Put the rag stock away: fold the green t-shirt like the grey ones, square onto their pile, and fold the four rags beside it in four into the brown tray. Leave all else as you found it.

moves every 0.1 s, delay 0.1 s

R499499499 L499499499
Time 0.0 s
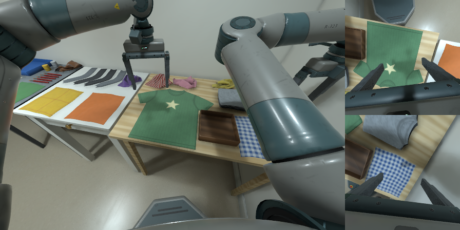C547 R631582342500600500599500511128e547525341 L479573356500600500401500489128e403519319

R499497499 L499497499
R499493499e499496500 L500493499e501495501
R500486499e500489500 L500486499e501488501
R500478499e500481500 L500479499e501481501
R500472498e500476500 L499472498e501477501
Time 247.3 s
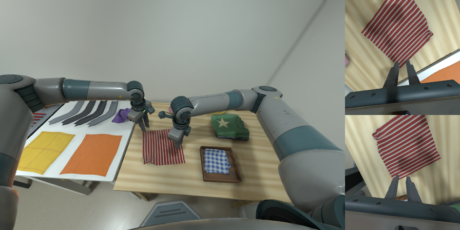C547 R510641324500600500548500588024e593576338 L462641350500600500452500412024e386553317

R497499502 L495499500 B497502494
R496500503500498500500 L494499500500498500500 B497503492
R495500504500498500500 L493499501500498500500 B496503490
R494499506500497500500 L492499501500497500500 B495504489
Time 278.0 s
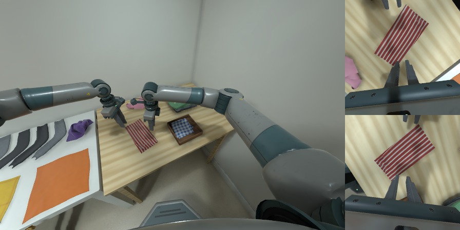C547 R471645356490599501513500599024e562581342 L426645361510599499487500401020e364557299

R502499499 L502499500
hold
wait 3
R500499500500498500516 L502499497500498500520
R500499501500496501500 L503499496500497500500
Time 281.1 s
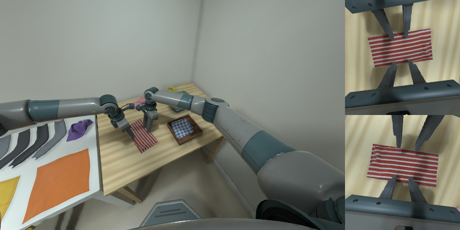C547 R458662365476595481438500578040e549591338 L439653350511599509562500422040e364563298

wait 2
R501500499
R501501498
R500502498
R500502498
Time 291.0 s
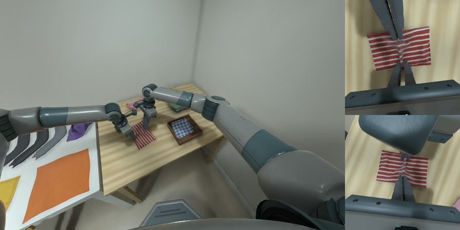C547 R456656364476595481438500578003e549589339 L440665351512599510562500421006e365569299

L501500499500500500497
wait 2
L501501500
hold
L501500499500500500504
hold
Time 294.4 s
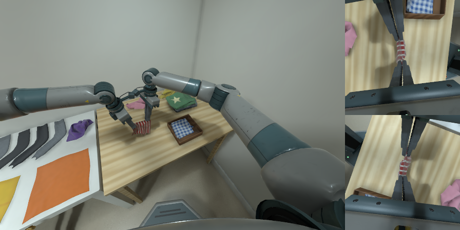C547 R465633364480597484438500579003e556577343 L447634350516598513562500422004e364554298

R537478497 L536477496
R541481496501501498500 L539481495
R544484495501501498500 L542484494500501500500
R547486494501501498500 L545486494
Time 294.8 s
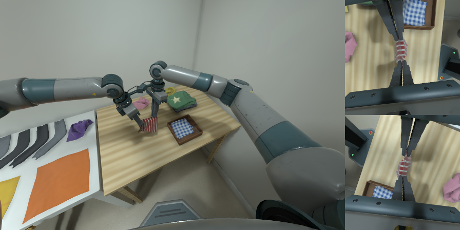C547 R476626363482597486439500579003e567572344 L459626349516598513562500421004e371550305

R548489494501501498500 L546488494500502500500
R548492493501501498500 L546491493e536493525
R547496493500502498500e541497492 L545495493500502500500
R547498492500502498500 L544497493500502499500
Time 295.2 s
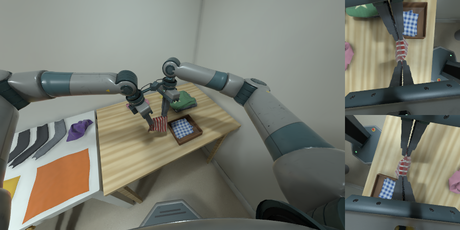C547 R492622361483598487440500580003e581570342 L474622347516598513561500420004e381548313

R546499492500502498500 L543499494500503499500
R546501492499503497500 L543500494499503499500
R546501492499503497500 L543500494498504499500
R546501492498504497500 L543500493498504499500
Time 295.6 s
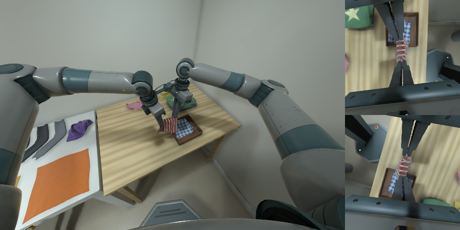C547 R507622358484598487442501581003e594570339 L489623346517598511558499419004e393547321

R546501491498505497500 L542500493498505498500
R545501491498505496500 L542501493498506498500
R543501491498505496500 L540501493497506498500
R540502491498505496500 L537502494497506498500
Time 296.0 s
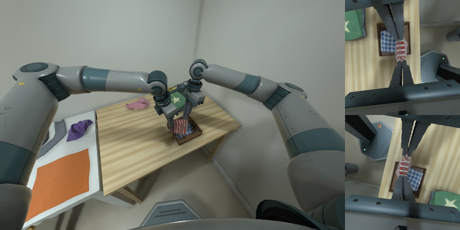C547 R521622355486598486446504584003e607570333 L503623344519598508553496415004e405548326

R535502492498505497500 L532501495498505498500
R529502493498504497500 L526501495498505498500
R521502494498503498500 L519501496499504498500
R514501496499502498500 L512501496
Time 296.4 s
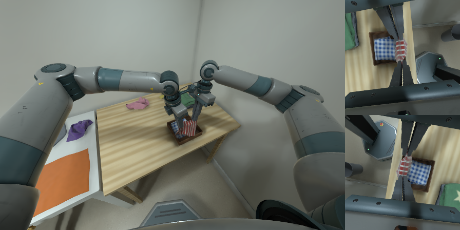C547 R533623353488598484451508587003e616570328 L513624342521598503548493412004e414550329

R508501497 L506500498
R504500498500501499500
hold
hold
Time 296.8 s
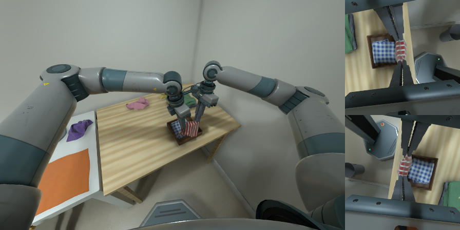C547 R536623352489598484452509588003e619570327 L516624342522598503547492412004e417551330

hold
hold
hold
hold
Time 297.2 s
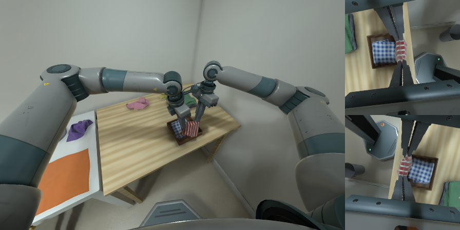C547 R536623352489598484453509588003e619570326 L516624342522598503547492412004e417551330

hold
R502500497 L501500496499501500500
R505501494500500499500e504497498 L504501493498501499500
R510503490499500498500 L509503489498501499500
R514505487498501498500 L512505486497501498500
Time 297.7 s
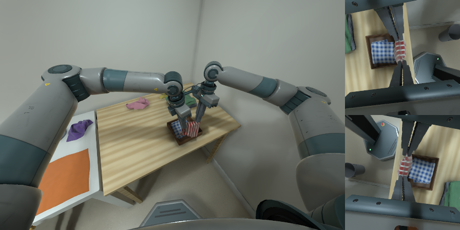C547 R537624351489598483453509588003e620570326 L517624341522597502546491412004e418552330

R516509486497501498500 L515508485497502498500e510507503
R516512486496501497500 L515510485495502497500e511511502
R513515489495500497500 L512514489495502497500
R508517493495500496500 L507516493494502497500
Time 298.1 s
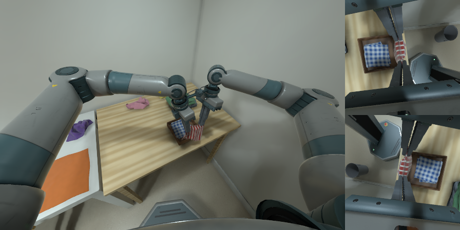C547 R542627347491598480454514588003e623570323 L522627337524597497544486411004e421553331

R502519501495500496500 L500518501495501497500
R496519508496500496500 L495518508495501497500
R492514515497500497500 L490514515496500497500
R489509520498500498500 L488509519497500498500
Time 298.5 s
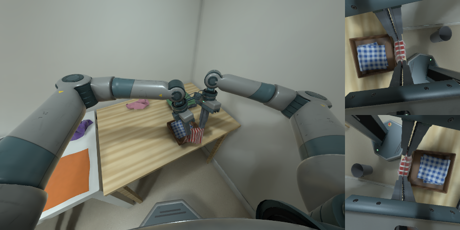C547 R542633348494596474454521586003e621573324 L523633337527596491542479412004e421560330

R488505523498500498500 L486505522498500498500
R487503525 L485503525
R487503525 L484503525499500499500
R487505525500499499500 L485505524
